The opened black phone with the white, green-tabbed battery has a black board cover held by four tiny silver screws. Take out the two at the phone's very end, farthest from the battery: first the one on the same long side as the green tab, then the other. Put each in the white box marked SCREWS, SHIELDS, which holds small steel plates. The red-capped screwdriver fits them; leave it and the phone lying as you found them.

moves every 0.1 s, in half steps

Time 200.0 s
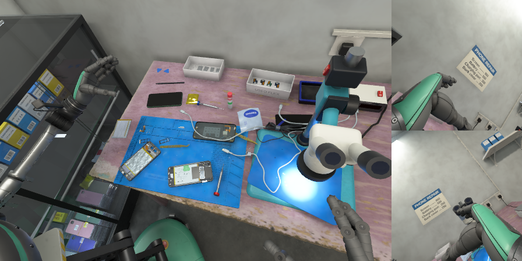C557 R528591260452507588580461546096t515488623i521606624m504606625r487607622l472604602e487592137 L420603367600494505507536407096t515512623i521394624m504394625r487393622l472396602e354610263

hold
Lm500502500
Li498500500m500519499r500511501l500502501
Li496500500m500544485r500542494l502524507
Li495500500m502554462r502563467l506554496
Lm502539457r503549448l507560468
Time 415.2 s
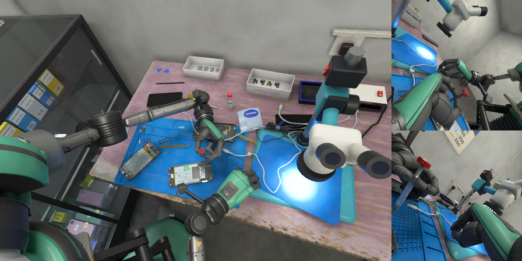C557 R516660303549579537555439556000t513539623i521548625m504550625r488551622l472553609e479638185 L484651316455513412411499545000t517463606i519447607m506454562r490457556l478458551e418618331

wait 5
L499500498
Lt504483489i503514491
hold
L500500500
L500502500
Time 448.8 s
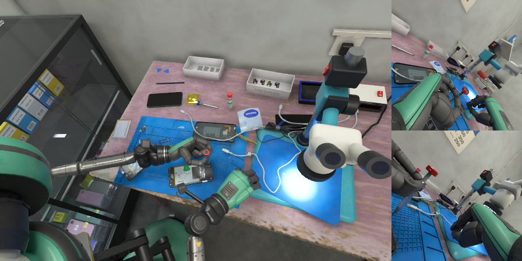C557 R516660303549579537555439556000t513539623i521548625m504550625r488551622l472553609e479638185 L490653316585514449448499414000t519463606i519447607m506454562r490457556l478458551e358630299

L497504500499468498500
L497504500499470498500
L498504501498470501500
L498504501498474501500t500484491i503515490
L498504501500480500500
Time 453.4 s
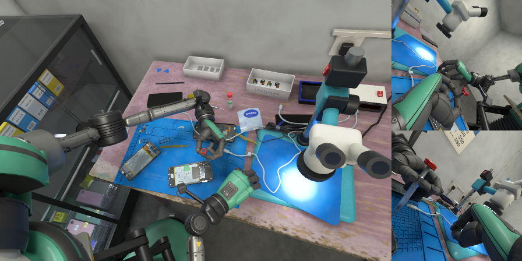C557 R516660303549579537555439556000t513540623i521548625m504550625r488551622l472553609e479638185 L485650315455513412411499545000t518463606i519446608m506454562r490457556l478458551e418618331

hold
hold
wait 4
L500500500
L500502500
L500502500
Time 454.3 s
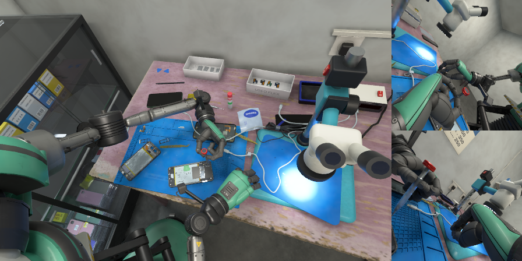C557 R516660303549579537555439556000t513540623i521548625m504550625r488551622l472553609e479638185 L485651315455513412411499545000t518463606i519446608m506454562r490457556l478458551e418618331

L500502500
L500502500
L500504500
L502504499
L503504498503500500500
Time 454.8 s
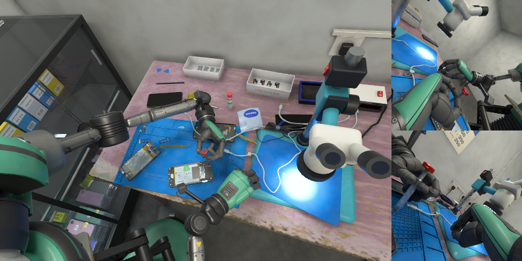C557 R516660303549579537555439556000t513540623i521549625m504550625r488551622l472553609e479638185 L485652315455513412411499545000t519463606i519447608m506454562r490457556l478458551e419618330

L504506495504500499500
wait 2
Ri500502500
hold
L500504500498498501500
L498504501498492501500
L497504500500484500500
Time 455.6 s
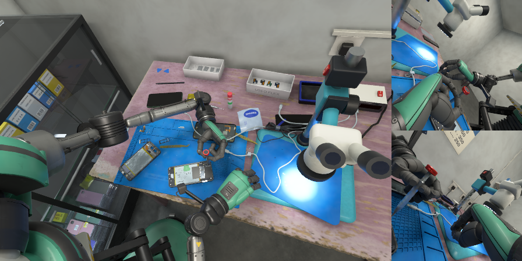C557 R516660303549579537555439556000t513540623i521548625m504550625r488551622l472553609e479638185 L486652314457514411410499543000t519463606i519447608m506454562r490457556l478458551e418619330

L497504500500478500500
L498504501500472500500
Ri501502500 L498504501498470501500
L498504501498470501500
L498504501500468500500
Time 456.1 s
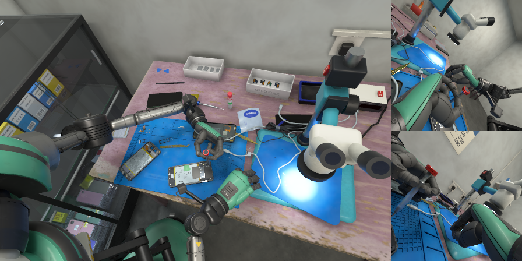C557 R516660303549579537555439556000t513540623i522548625m504550625r488551622l472553609e479638185 L487652314480514403402499520000t519463606i519447608m506454562r490457556l478458551e402622331

L497504500500468500500e435500502
L497504500498470501500
L498504501498470501500
L498504501498470501500
L497504500500468500500
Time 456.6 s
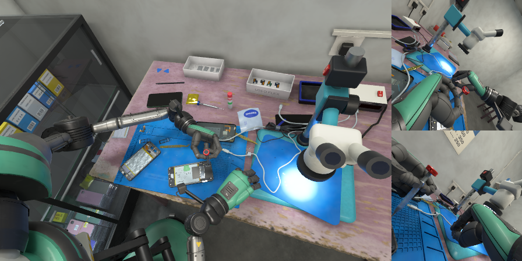C557 R516660303549579537555439556000t513540623i522548625m504550625r488551622l472553609e479638185 L488652315507514401400499493000t519463606i519447608m506454562r490457556l478458551e387622331

L497504500499468498500
L497504500499470498500
L497504500500470500500
L497504500498470501500
L499504498497470500500
